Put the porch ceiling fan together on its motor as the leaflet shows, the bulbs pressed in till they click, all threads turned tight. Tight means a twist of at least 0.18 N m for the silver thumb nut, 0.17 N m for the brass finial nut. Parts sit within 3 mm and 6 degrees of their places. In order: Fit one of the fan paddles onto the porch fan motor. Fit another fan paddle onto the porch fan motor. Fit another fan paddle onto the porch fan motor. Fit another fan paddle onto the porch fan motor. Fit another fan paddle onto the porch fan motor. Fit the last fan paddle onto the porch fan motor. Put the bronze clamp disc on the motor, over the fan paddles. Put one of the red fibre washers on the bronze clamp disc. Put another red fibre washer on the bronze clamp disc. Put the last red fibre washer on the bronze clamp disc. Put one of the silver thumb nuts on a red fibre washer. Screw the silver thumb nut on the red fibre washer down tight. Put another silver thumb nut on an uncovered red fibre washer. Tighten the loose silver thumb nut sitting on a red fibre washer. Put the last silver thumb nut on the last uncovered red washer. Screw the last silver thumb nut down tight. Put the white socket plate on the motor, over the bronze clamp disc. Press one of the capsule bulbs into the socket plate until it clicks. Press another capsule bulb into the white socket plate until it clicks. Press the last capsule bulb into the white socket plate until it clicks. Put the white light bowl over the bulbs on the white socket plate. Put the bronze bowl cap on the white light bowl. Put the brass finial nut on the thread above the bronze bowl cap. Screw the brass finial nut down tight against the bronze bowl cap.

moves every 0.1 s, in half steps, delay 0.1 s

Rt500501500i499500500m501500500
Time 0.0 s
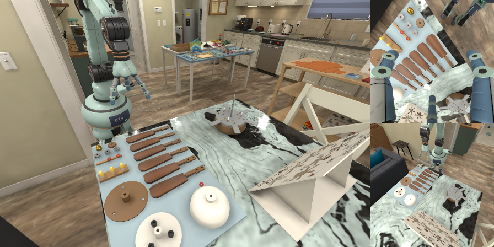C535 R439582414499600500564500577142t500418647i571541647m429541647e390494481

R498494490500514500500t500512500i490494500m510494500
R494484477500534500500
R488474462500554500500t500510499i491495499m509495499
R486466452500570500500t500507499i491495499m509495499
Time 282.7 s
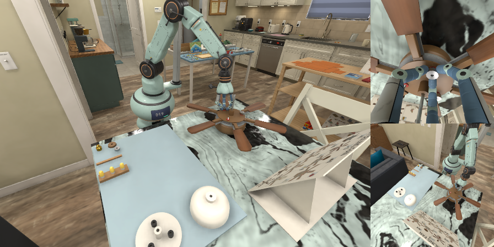C535 R556623459507599486596497529020t500482646i516509646m484510647e490506494

R500498500509608485500
R502498500509608485500t500507497i490496495m510490494
R500500498508608483500
R500500498508606483500
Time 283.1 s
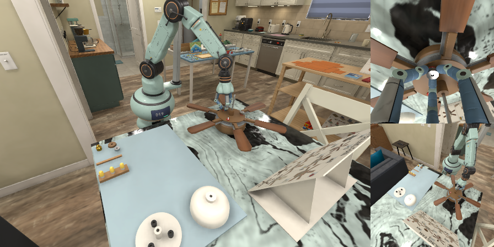C535 R556623459507599486585487450020t500483646i516509646m484510647e490506494

R500498498511608485500
R500498498511608485500
R500500498509608485500
R500500500508608483500
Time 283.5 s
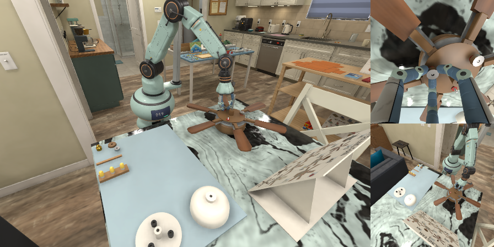C535 R556623459507599487520486403020t500482646i516509646m484509646e490506493

R500500500508608483500
R500500498509606485500
R500500498509608485500
R500500500509608485500i489495495m509493495
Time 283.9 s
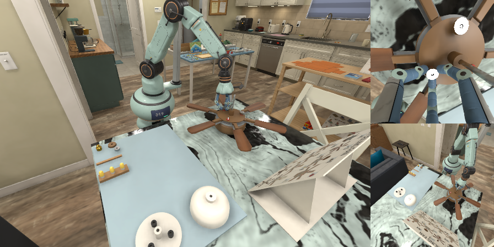C535 R556623459508599487441494419020t500482646i516509646m484509646e490506493

R500500500509608485500
R500500500509606485500
R500500500509600485500
R500500500504562491500
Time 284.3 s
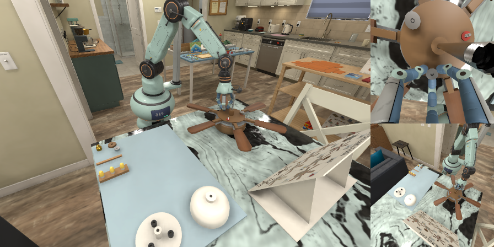C535 R556623459508599487401506487020t500481646i516509646m484509646e490506493

hold
R500500500500504500500
hold
Rt500505498i494498497m505495497
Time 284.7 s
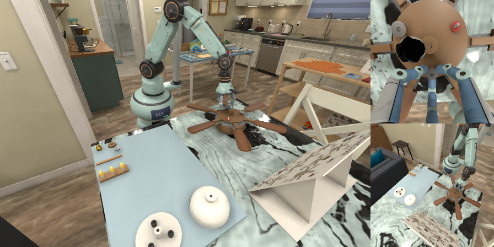C535 R556623459507599487401508506020t500481646i516509646m484509646e490506493

R500500500500498498500t500502499i498499499m502498499
R500500500500496498500t500499500i501501500m499501500
R500500500498494500500t500497500i503502500m497502500
R500498500496484501500t500496500i504502500m496502500
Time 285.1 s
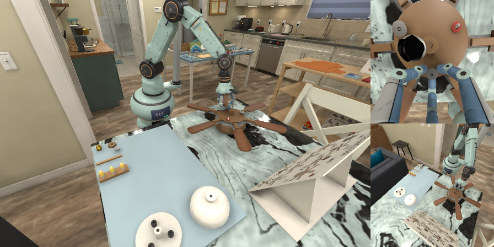C535 R556623459508599487400509504023t500480647i517509646m483509646e489506493

R500498500491448504500i503502500
R500498500486412510500t500497500i503502500
R499498502486396516500m499501501
R500498502486394518500m499501501
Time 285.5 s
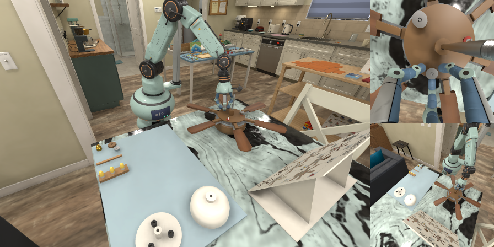C535 R556622459510598484410502457031t500476647i521512646m480511646e489505494

R500500500488394518500
R500500500488392518500m499501500
R500500500488392518500
R500500500488394519500
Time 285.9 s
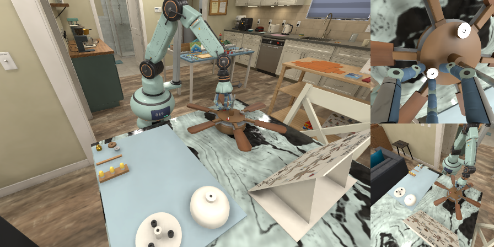C535 R556622459510598483470487405033t500475647i521512646m479512647e488505495

R500500500488396519500
R500502500488394519500
R500500500488392519500
R500500500488392518500
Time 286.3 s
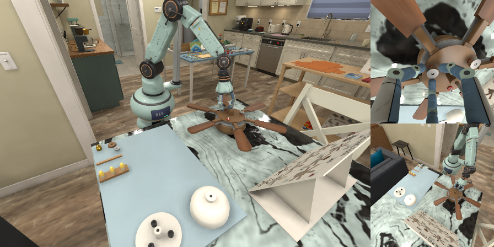C535 R556623459510598483550480416034t500475647i521512646m478513646e489505495

R500500500488394518500
R500500500488394519500
R500500500488394519500
R500500500488394519500
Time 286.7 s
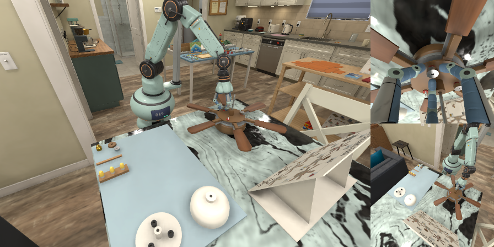C535 R556622459510598483597487480034t500475647i521512646m478513646e488505495

R500500500488392519500
R500500500488394518500
R500500500488394518500
R500500500488392519500
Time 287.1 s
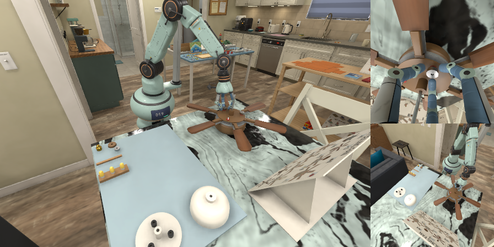C535 R556622459510598483582501558034t500475647i521512646m478513646e488505495

R500500500488394519500
R500500500488394518500
R500500500488394518500
R500500500486392518500
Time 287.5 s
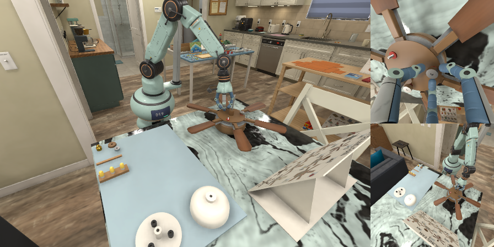C535 R556622459510598483513515598034t500475647i521512646m478513646e488505494

R500500500488394519500
R500500500490394519500
R502502500493394520500
R501504498497398519500
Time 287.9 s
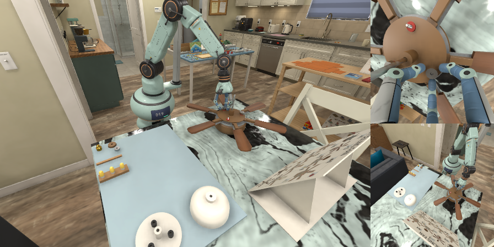C535 R556622459510598484436518575034t500475647i521512646m478513646e489505494

R500504498499438511500
R500500500499478502500
R500498500
hold
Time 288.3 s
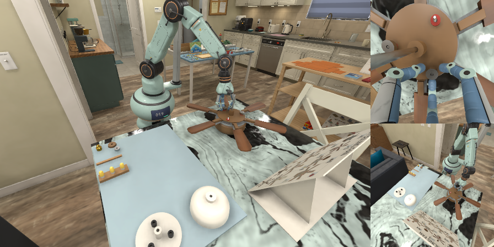C535 R556623459508599486411513544034t500475647i521512646m478513646e489506494

Rt500505500i496498500m504498500
R500500500500502500500i492496500
R500500500500506500500t500505500i496498500m504498500
R500500500502516500500t500505500i496498500m504497500
R500500500503528497500t500505500i501500500m504497500
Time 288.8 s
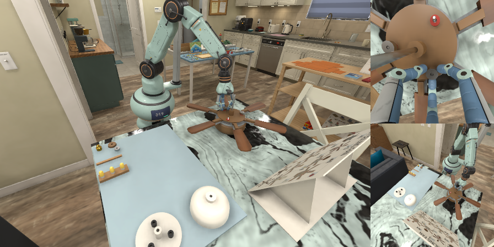C535 R556623459508599486412514546024t500480647i517510647m482511646e490506494

R500500500504552493500t500500499m502499500
R498500500507578488500t500503498i495498498m504497498
R498500500509596485500t500507497i490495496m507495496
R500500500509604485500t500510496i487494494m510493494
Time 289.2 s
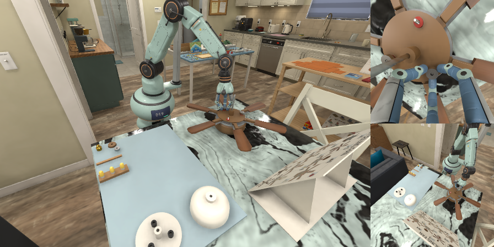C535 R556623459508599487438516577023t500480647i517509647m484510647e489506494

R500500500509608487500i489494495
R500500500511606485500
R500500500511606485500i490494495
R500500500509608485500
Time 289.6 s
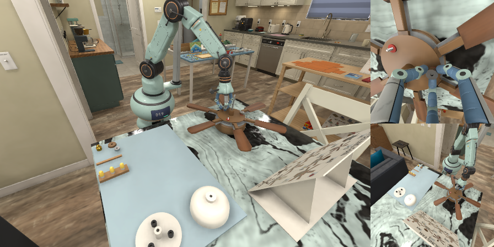C535 R556623459508599487514512598021t500482646i515509646m484510646e489506493

R500500500509608485500
R500500500511608485500
R500500500511608485500
R500500500509608485500
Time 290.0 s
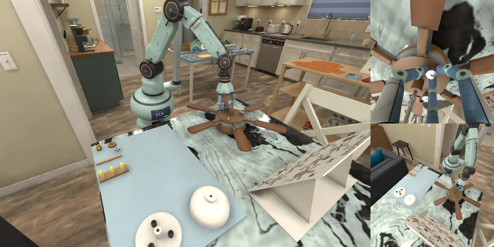C535 R556623459508599487582501557020t500482646i515509646m484510647e490506493

R500500500509606485500
R500500500508606483500m510492494
R500500498508608483500
R500498498511608485500
